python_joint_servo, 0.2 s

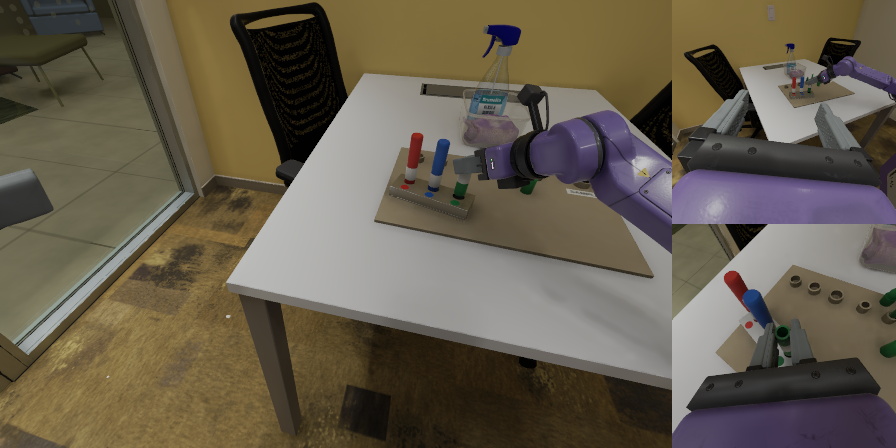R joints 145 90 56 113 63 64 3, 569 -411 822, 83 10 -55, 12 -99 0, 21. L joints 121 87 109 134 111 43 -16, 378 139 1024, 57 -82 -8, -81 -55 -20, 94. Torso joints 399. Base. Camera 131 -24 1125, 73 -22 -65, -29 -96 0
right.servo_j([2.531, 1.575, 0.970, 1.979, 1.091, 1.122, 0.059])
right.gripper.move(0.021)
left.servo_j([2.117, 1.513, 1.905, 2.341, 1.945, 0.749, -0.271])
left.gripper.move(0.094)
torso.move(0.399)
base.move(0.000, 0.000, 0.000)

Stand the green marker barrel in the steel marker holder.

right.servo_j([2.513, 1.597, 0.950, 1.999, 1.071, 1.088, 0.077])
right.gripper.move(0.000)
